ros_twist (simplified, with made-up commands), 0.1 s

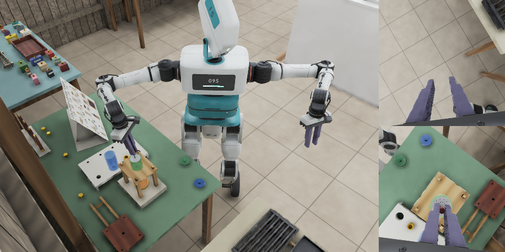R 439 -363 1027, 5 16 -99, 97 -26 1, 10. L 333 471 1008, 16 8 -98, 42 -91 0, 32. Base. Camera 1319 -7 2112, -70 -7 -72, -7 100 -3

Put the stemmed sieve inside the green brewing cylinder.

right_twist: {linear: {x: -0.001, y: 0.000, z: -0.072}, angular: {x: 0.00, y: 0.00, z: 0.00}}
right_gripper: {position: 0.000}
left_twist: {linear: {x: 0.000, y: 0.000, z: 0.000}, angular: {x: 0.00, y: 0.00, z: 0.00}}
left_gripper: {position: 0.032}
cmd_vel: {linear: {x: 0.000, y: 0.000}, angular: {z: 0.00}}
